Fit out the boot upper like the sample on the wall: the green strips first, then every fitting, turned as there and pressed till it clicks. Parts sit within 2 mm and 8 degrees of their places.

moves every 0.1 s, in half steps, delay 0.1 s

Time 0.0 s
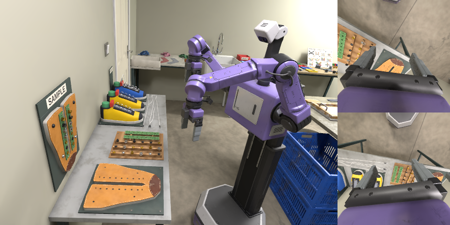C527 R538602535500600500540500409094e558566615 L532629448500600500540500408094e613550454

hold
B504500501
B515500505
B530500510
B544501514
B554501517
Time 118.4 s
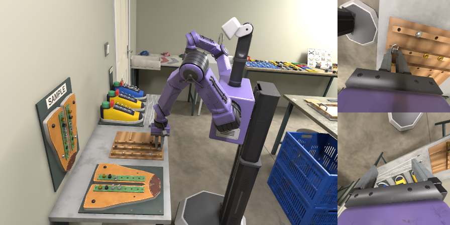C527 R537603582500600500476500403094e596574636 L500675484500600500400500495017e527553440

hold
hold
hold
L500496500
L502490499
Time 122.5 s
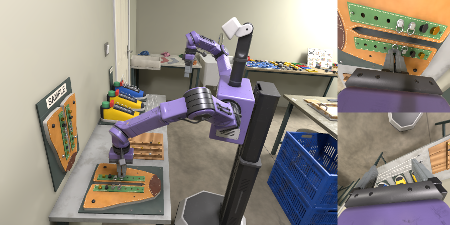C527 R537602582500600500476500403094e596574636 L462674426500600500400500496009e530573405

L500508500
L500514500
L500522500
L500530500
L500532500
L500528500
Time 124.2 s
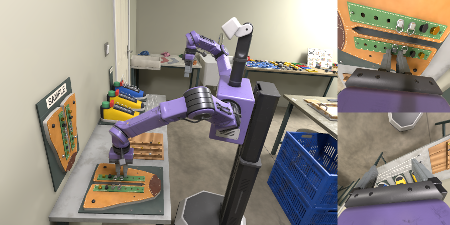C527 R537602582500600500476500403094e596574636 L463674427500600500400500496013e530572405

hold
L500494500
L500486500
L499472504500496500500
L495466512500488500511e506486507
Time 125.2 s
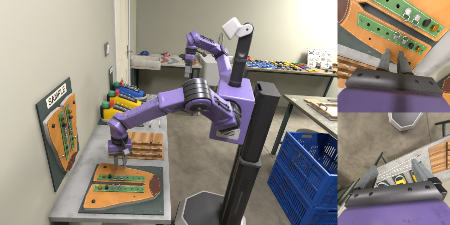C527 R537602582500600500476500403094e596574636 L459668434500600500407500464024e526567414

L451500611502376499500
L453500608502378499500
L455500603502384501500
L461502587501402502500
L471504570501422502500
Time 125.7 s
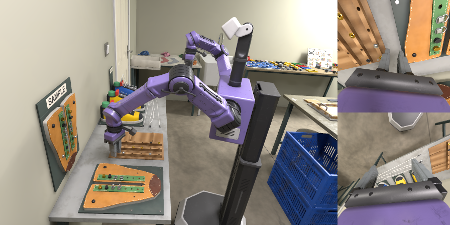C527 R537603582500600500476500403094e596574636 L449668456500600500467500406024e515564439

L481508545500450500500
L490512523502472499500
L494512508
L499512502
L500508500
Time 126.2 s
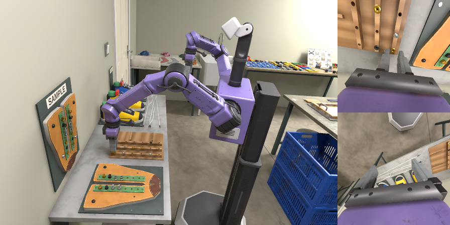C527 R537603582500600500476500403094e596574636 L445669466500600500504500400024e512567450

hold
hold
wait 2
L500508500
L501514502
L501520502
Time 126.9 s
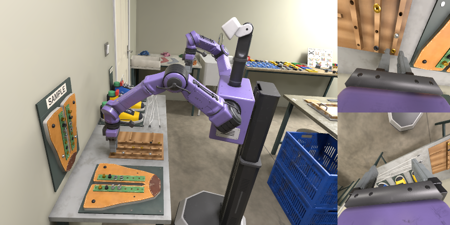C527 R537603582500600500476500403094e596574636 L445671466500600501504501400024e511567450

L501522502
L500520500
L500516500
hold
hold
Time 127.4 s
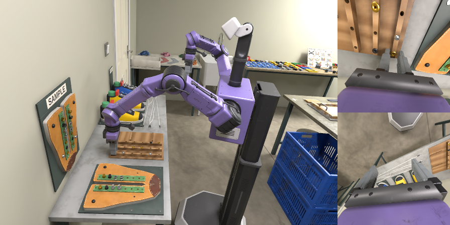C527 R537603582500600500476500403094e596574636 L445675466500600500504500400024e510569450

hold
L500500500500498500476
hold
hold
hold
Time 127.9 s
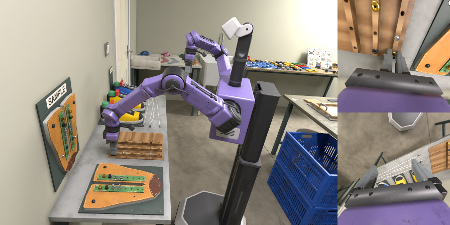C527 R537603582500600500476500403094e596574636 L445675466500600500504500400014e510570450

hold
L500494500
L500486500
L500472500
L501460498
L508456483
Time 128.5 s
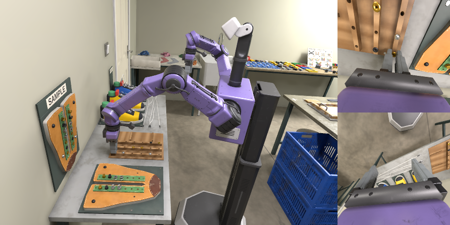C527 R537603582500600500476500403094e596574636 L445673466500600501505501400013e510569450

L517460464
L530472434
L539486409
L547496390
L549500383
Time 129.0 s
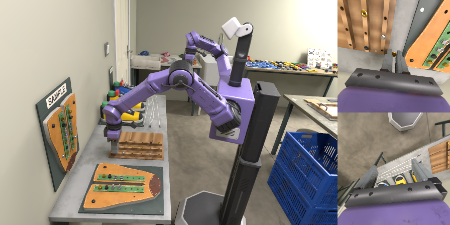C527 R537603582500600500476500403094e596574636 L449666455500600501505501400013e516562444

L551500381e540480427
L551500383e543484428
L553500382e545488430
L551500383e546492434
L552500385
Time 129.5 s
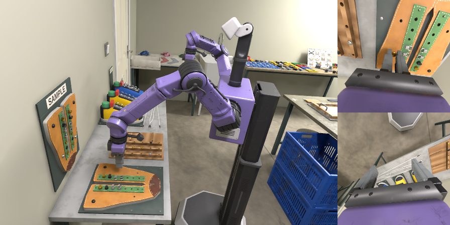C527 R537603582500600500476500403094e596574636 L460666431500600501504501400013e524558429

L547502390
L541502406
L532506427
L520510453
L512514474
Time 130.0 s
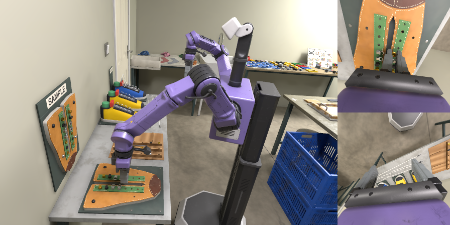C527 R537602582500600500476500403094e596574636 L469667411500600501505501400013e533558418

L503514489498500501500
L501512496
L500508500
hold
hold
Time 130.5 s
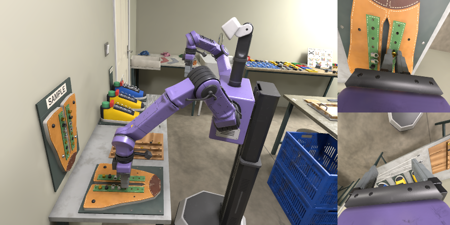C527 R537603582500600500476500403094e596574636 L469669408500600500504500400013e532559417

L500502500
hold
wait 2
L500506500
L500514500
L500518500
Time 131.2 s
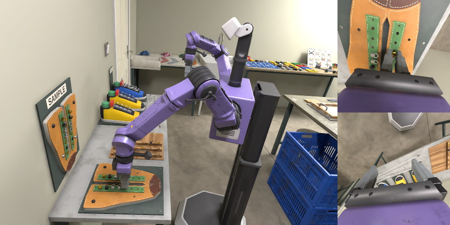C527 R537603582500600500476500403094e596574636 L469670408500600500504500400013e532559417

L500520500
L500516500
L500514500
L500512500
L500510500
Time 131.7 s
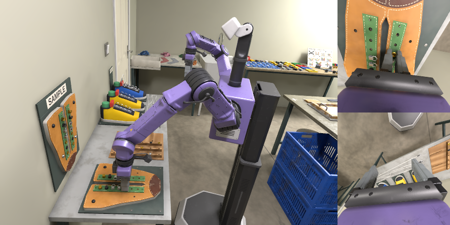C527 R537603582500600500476500403094e596574636 L469674408500600500504500400013e530561416

hold
hold
hold
L500502500500500500510
L500502500500500500506
hold
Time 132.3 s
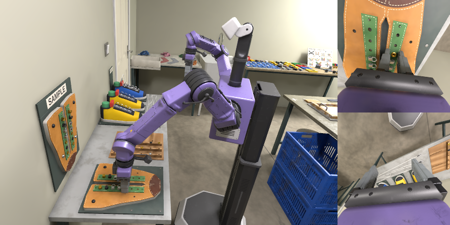C527 R537603582500600500476500403094e596574636 L469675408500600500504500400023e530562416

hold
L500496500
L500490500
L500486500
hold
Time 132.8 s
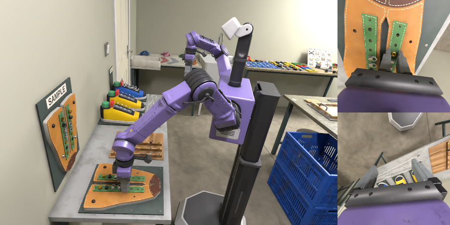C527 R537603582500600500476500403094e596574636 L469674408500600500504500400019e530561416

hold
hold
L502500499500500500481
hold
hold
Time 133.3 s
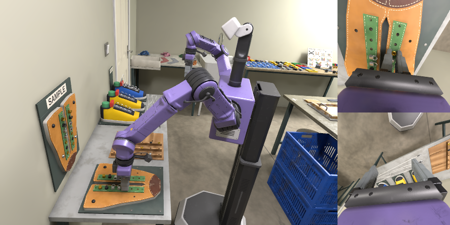C527 R537603582500600500476500403094e596574636 L470673408500600500504500400000e531561417

hold
L500502500
L500510500
L500520500
L500526500
L500530500
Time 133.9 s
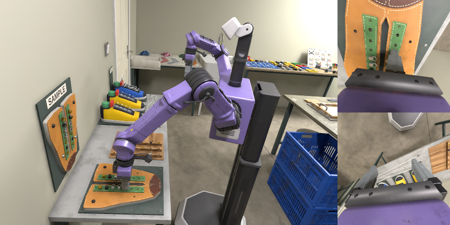C527 R537602582500600500476500403094e596574636 L470674408499600500504500400000e530561417

hold
hold
L500518500
L500508500
L500506500
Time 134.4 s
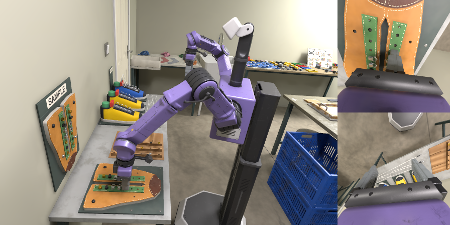C527 R538603583500600500476500403094e596574636 L470674408499600499504499400000e530561417

hold
hold
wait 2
L498498501
L499488502e509496494
L499472513
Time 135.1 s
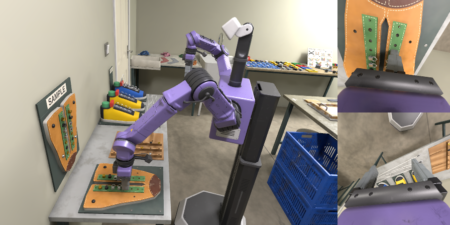C527 R537602582500600500476500403094e596574636 L470674408500600500504500400000e530561417

L500462529500500500524
L500466562
L496478592
L495490613
L494498624
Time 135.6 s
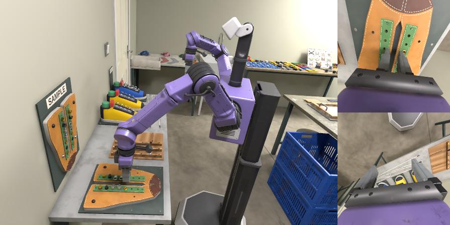C527 R537602582500600500476500403094e596574636 L469668419500600500504500400024e532557421

L495500628
L497500627
L497500627
L497500627e482496563
L496500630
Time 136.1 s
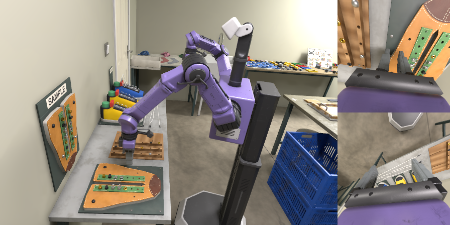C527 R537602582500600500476500403094e596574636 L468668445500600499504499400024e527553435

L495500628
L495500626
L496500617
L498502600
L499504579
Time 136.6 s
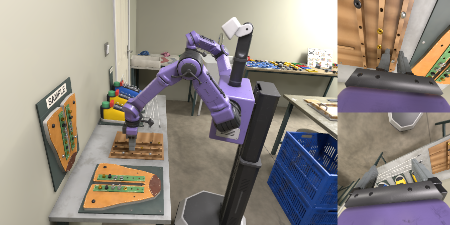C527 R537603582500600500476500403094e596574636 L467668471500600499504499400024e524554450

L499510550
L497512528
L499512511
L499512504
L500508500
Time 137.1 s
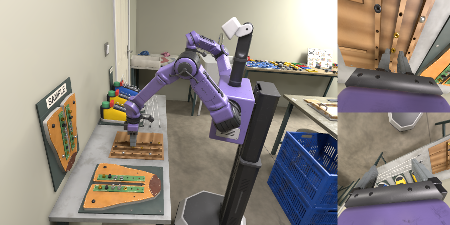C527 R537603582500600500476500403094e596574636 L467670479500600500504500400024e522555457

hold
hold
hold
L500508500
L500514500
L501520502
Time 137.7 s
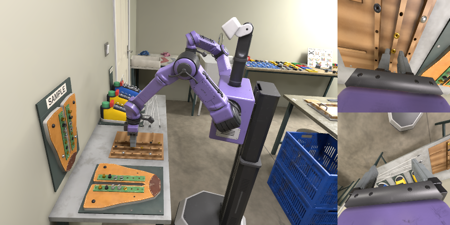C527 R537602582500600500476500403094e596574636 L467671479500600500504500400024e521556457

L501522502
L500520500
L500514500
L500508500
L500504500
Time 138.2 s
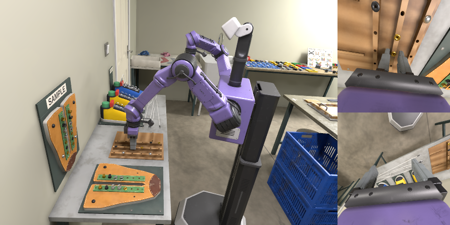C527 R537603582500600500476500403094e596574636 L467675480500600500504500400024e519558458

L500502500
hold
L500500500500500500476
hold
hold
hold
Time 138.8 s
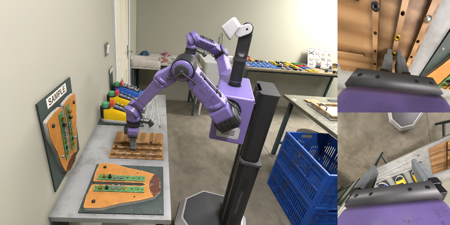C527 R537603582500600500476500403094e596574636 L467675480500600500504500400014e519558458

L500498500
L500492500
L500480500
L502464499
L501456489
L503456472
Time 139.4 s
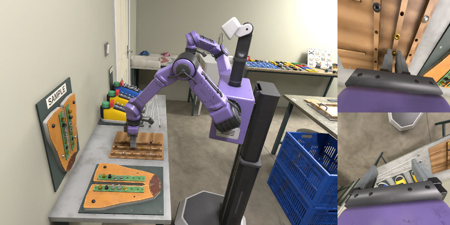C527 R537603582500600500476500403094e596574636 L467672480500600500504500400013e520557458

L503466441
L504480408
L503492381
L505498366e516496415
L506500362
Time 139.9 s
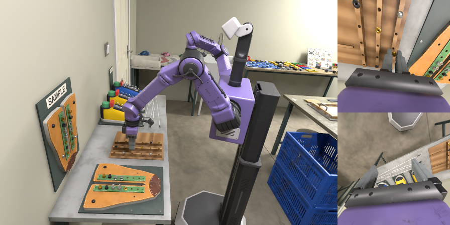C527 R537603582500600500476500403094e596574636 L467666464500600500504500400013e525553449

L506500362
L507502364
L506502368
L505502381
L504504401
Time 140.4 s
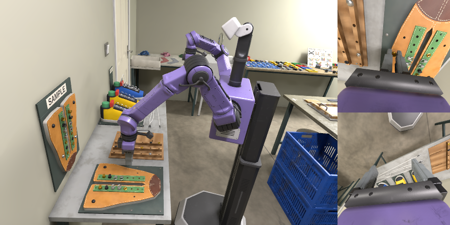C527 R537603582500600500476500403094e596574636 L468666436500600500504500400013e529553432

L503506429
L503512458
L501514479
L500514494
L499510498
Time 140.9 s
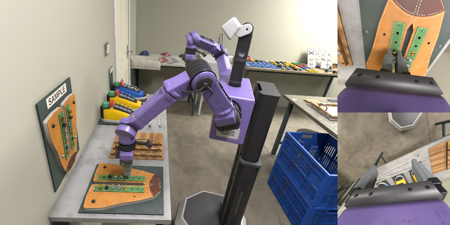C527 R537603582500600500476500403094e596574636 L469668424500600500504500400013e530556425

L500506500
hold
hold
hold
L500508500
L500514500
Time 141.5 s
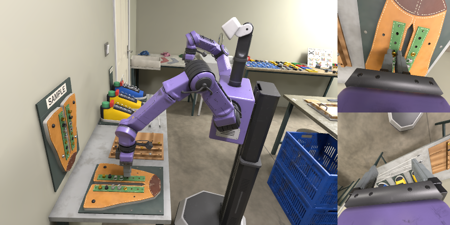C527 R537603582500600500476500403094e596574636 L469669424500600500504500400013e530556424

L498520501
L498518501
L500518500
L500514500
L500512500
